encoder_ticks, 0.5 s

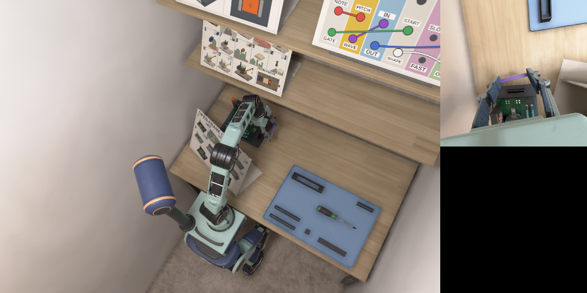R joints 11 23 22 95 -26 63 104, 547 -16 165, 10 -25 -96, -99 -14 -7, 69. Torso joints 261. Base. Camera -139 -499 1800, 26 37 -89, 52 -83 -19
2168,2305,2295,3127,1747,2766,3230,69,261,0,0,2048

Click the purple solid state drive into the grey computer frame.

2002,2439,2268,2976,1701,2905,3422,60,261,0,0,2048
